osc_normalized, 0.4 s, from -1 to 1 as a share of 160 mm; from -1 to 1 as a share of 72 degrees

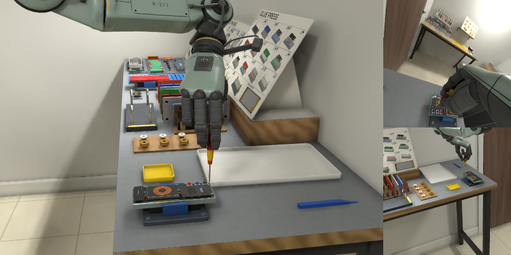R 641 -207 141, -5 -7 -100, -69 -72 8, 1, tips 21 45 149, 31 67 150, 8 63 149, -13 50 71. Base. Camera 245 -787 425, 49 80 -35, 85 -52 0

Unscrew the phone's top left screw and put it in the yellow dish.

[-0.001, 0.000, -0.026, 0.000, 0.000, 0.000, 1.00, 0.000, 0.000, 0.000, 0.000, 0.000, 0.000, 0.000, 0.000, 0.000, 0.000, 0.000, 0.000, 0.000, 0.000, 0.000]
